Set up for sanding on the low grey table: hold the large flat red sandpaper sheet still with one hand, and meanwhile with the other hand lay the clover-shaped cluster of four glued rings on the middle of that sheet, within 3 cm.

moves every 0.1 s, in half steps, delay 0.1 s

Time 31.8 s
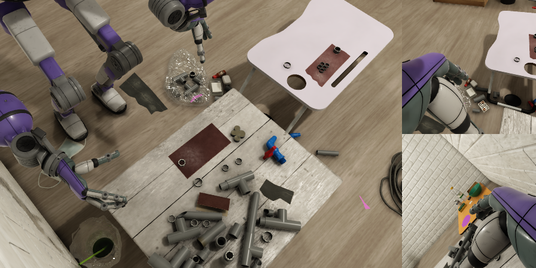C560 R464699333596513523523505403096t515488623i521606624m504606625r487607622e363681399 L517698438540589477484481403096t515512623i521394624m504394625r487393622e539621468

hold
Lm500502500
Li498500500m500519499r500511501
Li496500500m500544485r500542494
Li495500500m502555462r502563467
Lm502540457r503550448
Li498500500m502517469r502523456
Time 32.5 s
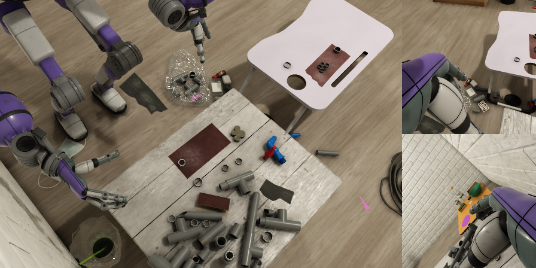C560 R464699333596513523523505403096t515488623i521606624m504606625r487607622e363681399 L517698438540589477484481403076t515512623i517395624m505448599r488450602e539621468

hold
Lm500501494r500500492
Li500501500m500500496r500499496
R508504503494498503500t500506501i500494501m500494500r500494500 L503502494500502500500t500494501i500506501
R523510508487494507500t500511501i500489501m500488500r500488500 L508508481502506498500t500489501i500511501
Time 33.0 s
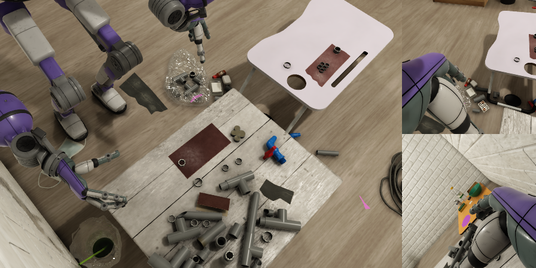C560 R465700333596513523523504403096t515488623i521605624m504606625r487606622e363681399 L517698438540589477484481403071t515512623i515396624m506456575r490460566e539621468

R539518512481490510500t500511501i500488501m500488500r500488500 L513512473502510498500t500488501i500514501
R548520515475488512500t500512500i500488500m500488500r500488500 L515514468502512498500t500487500i500514500
R553518523471486515500t500512500i500489500m500488500r500488500 L517514464504514498500t500488500i500506500
R553514527471486515500t500512500i500489500m500488500r500488500 L516516460504514498500t500494500i500506500
R553510531469484515500t500512500i500489500m500488500r500488500 L520520456504516498500i500503500
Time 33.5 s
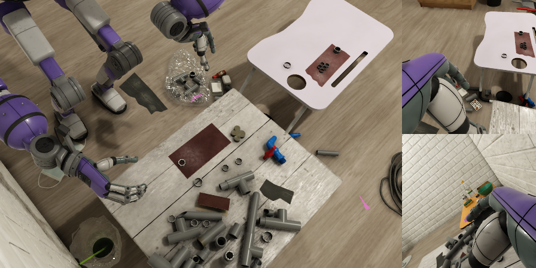C560 R476705338591529529534487407064t515507624i521586626m504586625r488586622e370683397 L521702429539588475474485405043t515493624i516413625m506456575r490460566e538622462

R552508535469484515500t500511500i500489500m500488500r500488500 L522522456504518498500t500491500i500511500m500500498r500500499
R550508535469486515500t500510500i500488500m500488500r500488500 L520522456504518498500t500498500i500501500m500500499r501500500
R550506535469486515500t500509500i500487500m500488500r500488500 L520522454504518496500t500492500i500507500r500500499e492502463
R550506537469484515500t500509500i500487500m500488500r500488500 L522524454504518496500t500502500i500496500m500500501r500500501e490502463
R546508538469484515500t500510500i500488500m500488500r500488500 L522524456504518496500e491506469
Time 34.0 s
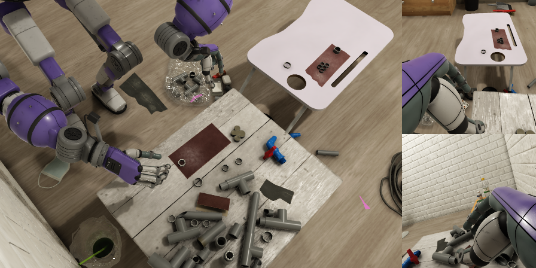C560 R490708348581550530550467420029t515523625i521567626m504567626r488567622e376684392 L526708416538588472458489410032t515486624i515422625m506456574r490460566e536623452

R544508538470486517500t500511500i500493500m500494500r500494500e530506501 L518526458504518498500e489508471
R540508538472486517500t500505500i500498500m500499500r500496500e526504497 L518526460504518498500
R540510536471486515500t501510497i500492497m500496498e525502491 L518526462504520496500
R540518536469484515500t500502500i500499500m500497500e527500489 L517530466504520496500
R539526530469484515500t500506498i500496499m500498499e533500493 L515532468504518498500
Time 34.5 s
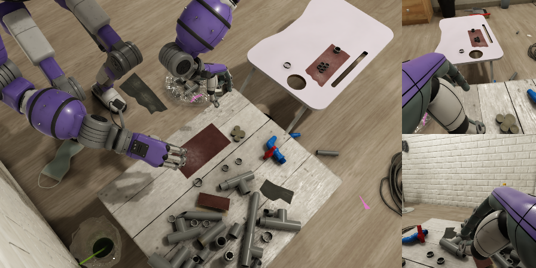C560 R501711358568569523566455439005t516536623i521554624m504558625r487558622e384685391 L531715405535588469442495418037t515489624i515417625m506456574r490460567e533626444

R539534526469486515500t501516494i499492497m500496498e538502496 L513534471504518498500
R536540523471486515500t500499500i500501500m500499500e538500496 L512532477502518496500
R536542521469484515500t501505499i500497499m500498500 L510532483502516496500
R532546517469484515500t500494503i500504501m500502502 L509532487504514498500
R523548514471486515500t500500501i500500499m500501500 L507528489504512498500
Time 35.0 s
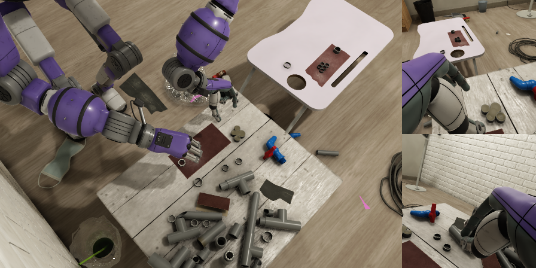C560 R511722364555583509580451464000t515542622i521553624m504555624r487558622e394685390 L535725398533588467430499429037t515489624i515417625m506456574r490460567e529630438

R517546510477490512500t500495502i500503501m500502501 L505526491502510498500
R515540505485494508500 L504524496500506500500
R508528501492496505500 L502514498
R502512500t500499500
hold
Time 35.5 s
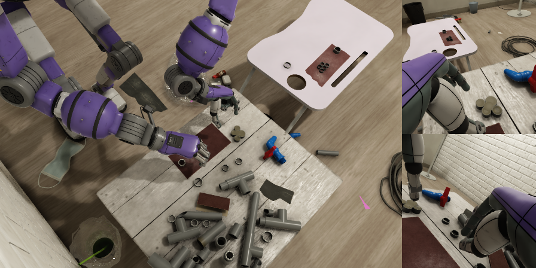C560 R515733365548588500586454478005t515537625i521557625m504557626r487558622e401684388 L536730397532589466426501433037t515489624i515417625m506456574r490460567e527634437

L500500500
hold
R500510500
R498528500
R498538500500500498500
R498540500
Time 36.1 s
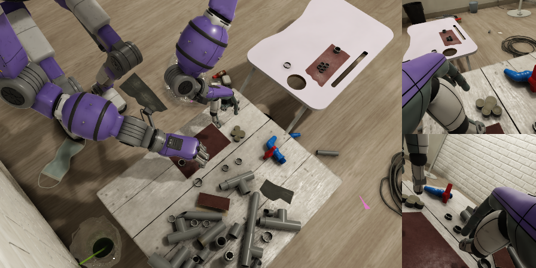C560 R515737366548588500586454478005t515537624i521557625m504557626r487558622e402684386 L536730397531589466426501433037t515489624i515417625m506456574r490460567e527634437

R498532500
R500522500
R500516500
R500510500
hold
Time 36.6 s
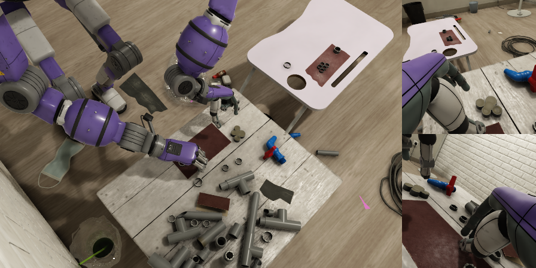C560 R515744365548587500585453478004t516538624i521557625m504557626r487558622e404682382 L536730397531589466426501433037t515489624i515417625m506456574r490460567e527634437

hold
Rt499498501
hold
R498504500t499497501
Rt499496501
R500506500
Rt498495501
hold
Rt498494502
Rt498493502
hold
Rt498493501 L510508497
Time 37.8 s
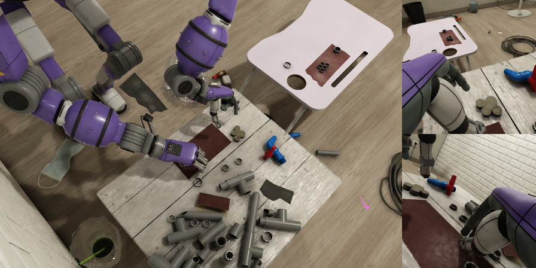C560 R515744365549587500585453478003t516539624i521557625m504557626r487558622e404682381 L536730397532589466426501433037t515489624i515417625m506456574r490460567e527634437

Rt498492501 L523520490e497520510
L533530485e493530511
R498504502t497491502 L537538486
L531540489
L521540492
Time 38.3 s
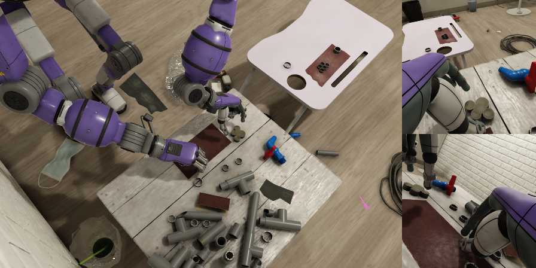C560 R515744365549587500585453477004t515538624i521557625m504557626r487558622e404682382 L543737394532589466426501433037t515489624i515417625m506456574r490460567e525640438

Rt498492502 L510532495
L504522498
Rt498492502 L502514500
hold
hold
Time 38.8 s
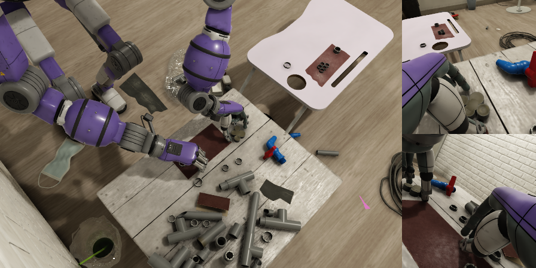C560 R515743366549587500585452478004t515537624i521557625m504557626r487558622e404682382 L545744393531589466426501433037t515489624i515417625m506456574r490460567e521645436

Lt500499500i500501500
Rt499491501 Lt500493500i500506500
Lt500488500i500512500
Lt500489500i500512500
Lt500490500i500512500
Rt499492502 Lt500491500i500505500
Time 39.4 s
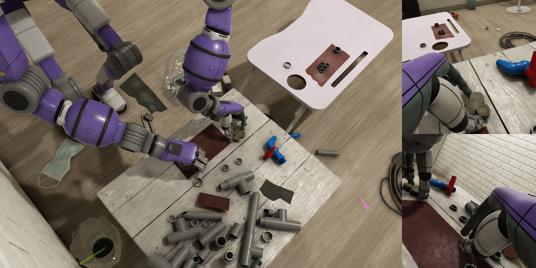C560 R515743365549587500585452477005t515537624i521557625m504557626r487558622e404682382 L545744393531589466426501433020t515478625i516429625m506456574r490460567e521645436

Lt500501500i500501500
Lt500494498i501508498m500500499r500500498
Lt501487496i502517495m500500497r500500497
Rt499492502 Lt501481495i502520494r500500497
Lt502481495m500500497r500500497
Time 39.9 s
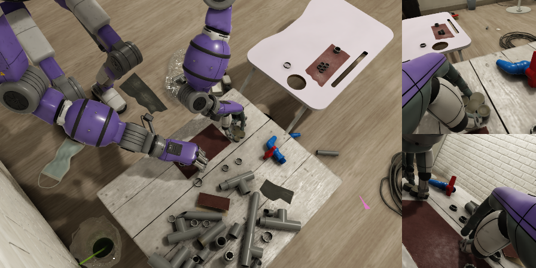C560 R515743365549587500585452478005t515537624i521557625m504557626r487558622e404682382 L545744393532589466426501433017t515476624i516432625m506456572r490460564e521645436

Lt502480495i503519495m500500497r500500497
Rt499492502 Lm500500497r500500497
Lm500500497r500500497
hold
Li501519494m500500497r500499497
L500498498
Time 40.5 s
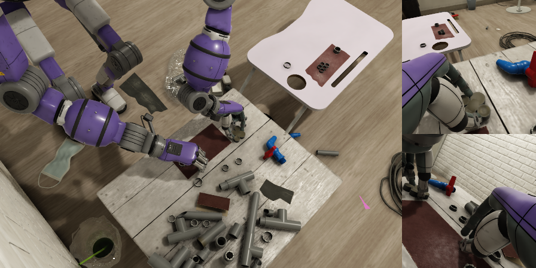C560 R515743365549587500585452478005t515537624i521557625m504557626r487558622e404682382 L545744393531589466426501433016t515476624i517433625m506456567r490460559e521645436

R496506500 L496484496m500500497r500499498
L491468495500502500500
L485464493500510500500m500499498r500499499
Rt499493502 L477466490500520500500
L469472487500528500500
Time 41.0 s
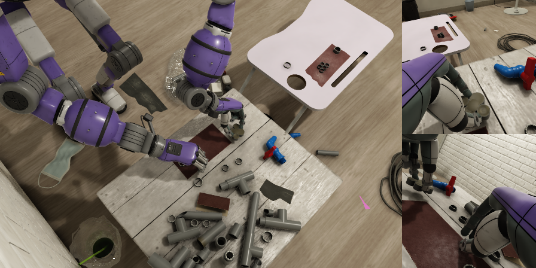C560 R515743365549587500585452478005t515536625i521557625m504557626r487558622e404683382 L543739392530589465424501435016t515476624i515433625m506456564r490458557e524641437

L464478483500532500500
Rt499493501 L462484482500532500500
L460490482500534500500
L460496480500534500500
L460502480500534500500
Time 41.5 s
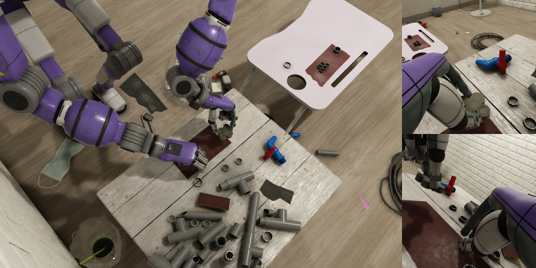C560 R515743365549587500585452478005t515537625i521557625m504557626r487558622e404683382 L533733387519589458408501460017t515476624i515433625m506455563r490458556e527636437

Rt499493501 L460508480500534500500
R498506502 L460514482500534500500e492498485
L464520483500532502500e485496471
L468524483500526502500e478494460
L474530484502514500500e472508465
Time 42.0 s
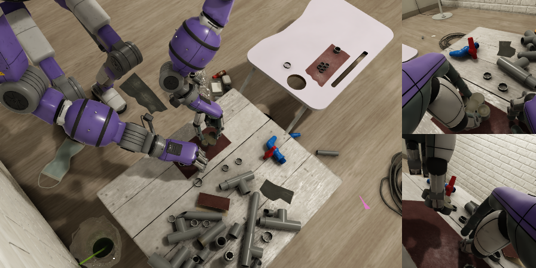C560 R515743365549587500585453478005t515536624i521557625m504557626r487558622e404682382 L522736382505589454400501492017t515476624i515433625m506455563r490458556e525635433

L481536490502504500500e474524478
L489532495
Rt499494501 L496522498
hold
L500502500
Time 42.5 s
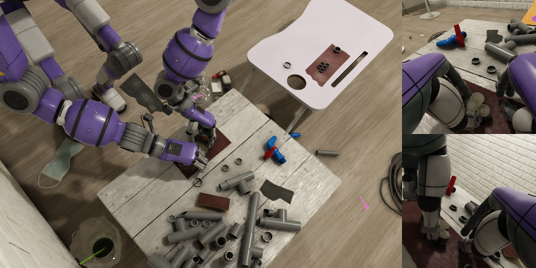C560 R515743365549587500585453478005t515536624i521557625m504557626r487558622e404682382 L517744379501589454400501498017t515476624i515433625m506455563r490458556e519640427

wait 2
R498506500
Lt501485496i503514496r500499500
Rt499495502 Lt500495499i501505499r500499500
Lt500501500i500499500r500501500
Lt500501500i499499500r500501500
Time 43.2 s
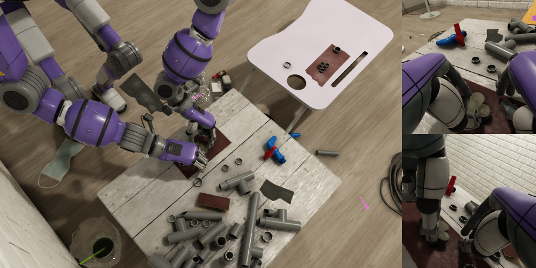C560 R515743365549587500585453478005t515536624i521557625m504557626r487558622e404682382 L517744379502589454400501498018t515477624i515432625m506455563r490457556e519640427

Lt500502500i499499500
Lt500502500i500498500
Rt499495501 Lt500505500i500494500m500500502r500500501
R498506502 Lt501508500i501491500m500501505r500501505
Lt500505500m500500506r500501505
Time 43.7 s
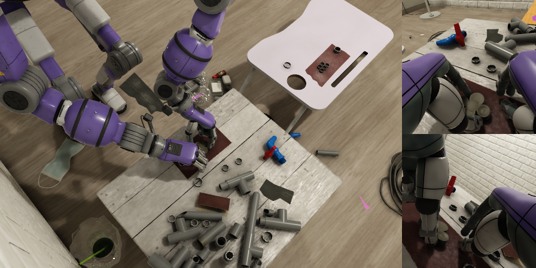C560 R515743365549587500585453478005t515537625i521557625m504557626r487558622e404682382 L517744380502589454400501498025t515481624i515427626m506455564r490458557e519640427

Lt500502500i500497500m500500506r500501506
Lm500500506r500501505
hold
Lm500501503r500500502
Lr500500501
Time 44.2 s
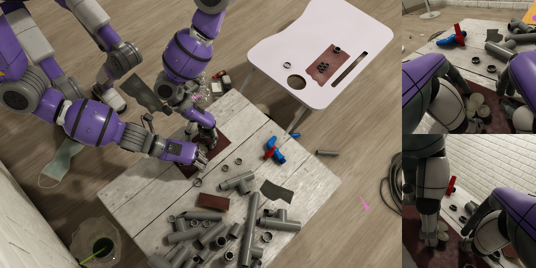C560 R515743365549587500585453478005t515537625i521557625m504557626r487558622e404682382 L517744379502589454400501498031t515485624i515422626m506456574r490460565e519640427

hold
Rt499494500
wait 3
R498494502t499488501i500507500m500507500r500506500 L500490500
R498480502t499480501i500512500m500512500r500512500 L500478502
R500464500t500475500i500517500m500516500r500516500 L500464502498502500500
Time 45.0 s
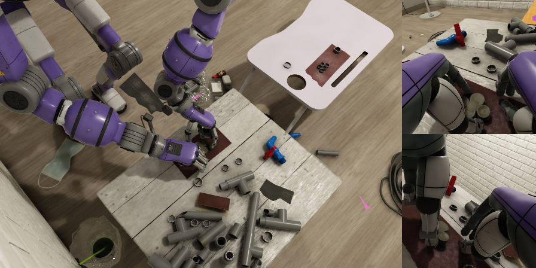C560 R515743366548588500585453478010t514533624i521558625m504558626r487559622e404683382 L517743380502589455400501498030t515485624i515422626m506457574r490460566e519639427

R502452500i500517500m500516500r500517500 L500452502
R500440500i500516500m500516500r500512500 L500440502e528462517
R500432500t501497500r500511500 L500434502e534468535
R500430500 L500432500e532470537
R500434500 L502434498e525466526
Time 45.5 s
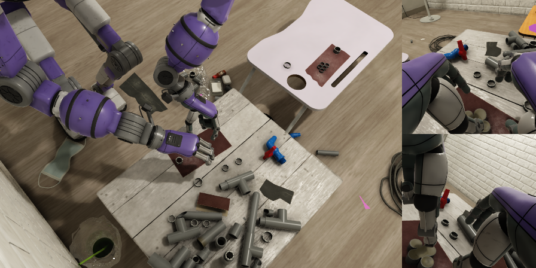C560 R514729366548588500585453478059t514509624i521583626m504582626r487581622e400685389 L517729380501589454400501499030t515485624i515422626m506457574r490460566e526630432

R500444500 L500442498e520472524
R502456500e498500498 L500456500e517484526
R502474500 L500476502e510494517
R500492498 Le503500506
hold
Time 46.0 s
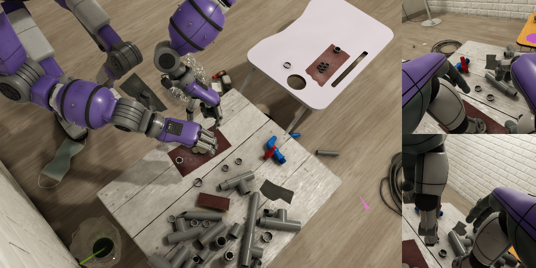C560 R514715366548588500585453478060t515509624i521584625m504584625r487585622e399685391 L517715380501589454400501499030t515485624i515422626m506457574r490460566e531624439

hold
hold
hold
hold
hold
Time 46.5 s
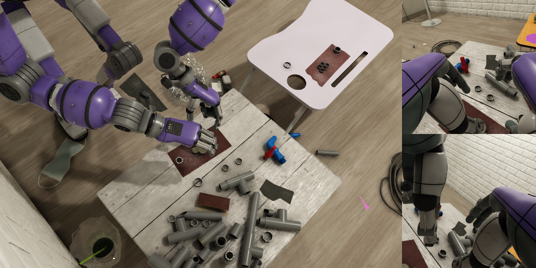C560 R514715365548588500585453478060t515509624i521584625m504584625r487585622e399685391 L517715380501589454400501499030t515485624i515422626m506457574r490460566e531624439

hold
hold
hold
hold
hold
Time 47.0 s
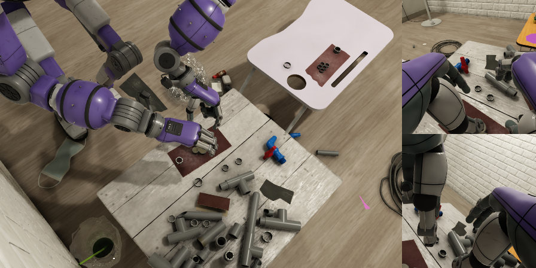C560 R514715365548588500585453478060t515509624i521584625m504584625r487585622e399685391 L517715380501589454400501499030t515485624i515422626m506457574r490460566e531624439

done
